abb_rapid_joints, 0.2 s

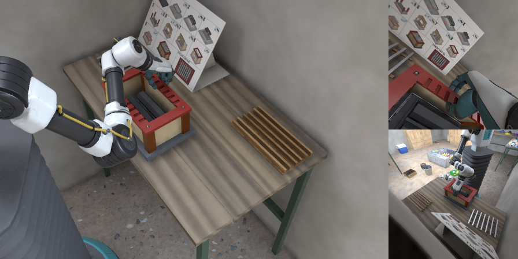R joints 6 31 98 -1 -85 59, 432 -485 144, -2 -2 -100, 54 -84 0, 29, tips 15 27 124, 24 70 126, 6 70 125, -10 43 56, -22 42 51. Torso joints 451. Base. Camera -589 -498 1071, 65 -7 -76, -10 -99 0
MoveAbsJ [6.1,31.2,98.1,-1.2,-85.4,58.9], vmax, fine, tool0;
g_MoveTo 28.7;
Set_thumb [14.9,26.6,123.8];
Set_index [24.2,70.4,125.6];
Set_middle [5.9,70.3,125.1];
Set_ring [-10.4,43.0,56.0];
Set_little [-22.3,41.6,50.6];
Set_torso [450.5];
Set_base [0.0,0.0,0.0];

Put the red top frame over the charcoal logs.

MoveAbsJ [6.1,31.3,98.0,-0.9,-85.4,58.8], vmax, fine, tool0;
g_MoveTo 34.3;
Set_thumb [14.9,22.6,123.8];
Set_index [24.2,74.4,125.6];
Set_middle [5.9,74.3,125.1];
Set_ring [-10.8,42.5,55.6];
Set_little [-22.0,41.6,50.5];
